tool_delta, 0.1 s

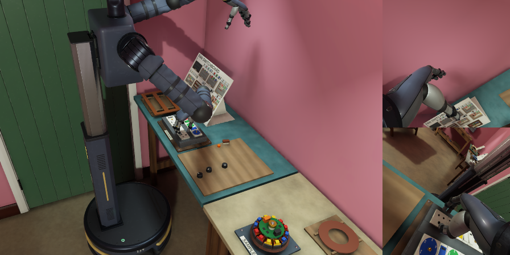R -7 973 1367, 0 100 0, -91 0 -42, 34, tips 15 24 124, 23 72 125, 7 72 125, -10 40 65, -21 39 59. L 236 482 1551, 0 100 0, -91 0 -41, 96, tips 15 12 123, 21 -106 124, 4 -106 125, -13 -107 122, -28 -104 102. Base. Camera 1853, 2 57 82, 100 -3 0

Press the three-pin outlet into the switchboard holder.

R500500500500500500491t501506499i500495499m500495499r501500500l500501500 L500500500 B500500500
